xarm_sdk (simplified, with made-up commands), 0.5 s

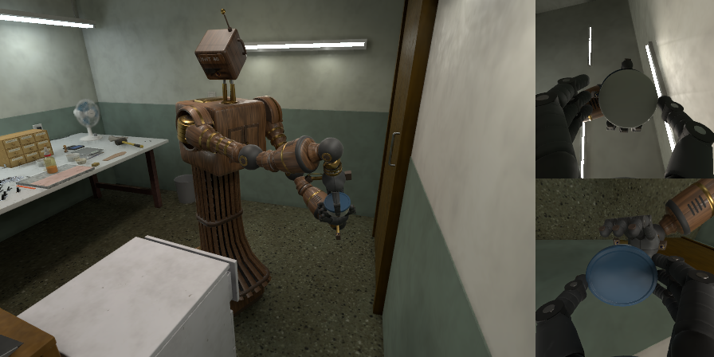R 727 -50 153, -10 39 -92, -61 70 36, 88, tips 0 -57 145, 23 43 147, 0 48 147, -23 44 147. L 720 -33 108, 36 -65 66, 77 61 18, 89, tips 0 54 145, 23 -53 147, 0 -53 147, -23 -53 147. Camera 1253 -885 634, -67 64 -38, 69 72 -2
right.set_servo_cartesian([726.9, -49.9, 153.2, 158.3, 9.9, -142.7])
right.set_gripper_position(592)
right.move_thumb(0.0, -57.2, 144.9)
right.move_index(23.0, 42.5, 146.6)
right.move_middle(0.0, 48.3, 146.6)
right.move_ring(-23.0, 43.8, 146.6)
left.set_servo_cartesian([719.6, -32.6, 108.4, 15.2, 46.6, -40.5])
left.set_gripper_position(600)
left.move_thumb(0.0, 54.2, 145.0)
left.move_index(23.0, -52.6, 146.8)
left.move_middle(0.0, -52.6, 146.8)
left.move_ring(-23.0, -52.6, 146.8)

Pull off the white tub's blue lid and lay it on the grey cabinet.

right.set_servo_cartesian([725.7, -47.8, 145.9, 157.8, 10.0, -142.7])
right.set_gripper_position(491)
right.move_thumb(0.0, -29.4, 144.1)
right.move_index(23.0, 28.3, 144.9)
right.move_middle(0.0, 30.8, 145.5)
right.move_ring(-23.0, 28.5, 144.9)
left.set_servo_cartesian([719.3, -33.0, 108.5, 15.2, 46.6, -40.5])
left.set_gripper_position(596)
left.move_thumb(0.0, 52.2, 145.0)
left.move_index(23.0, -52.9, 146.8)
left.move_middle(0.0, -52.9, 146.8)
left.move_ring(-23.0, -52.9, 146.8)
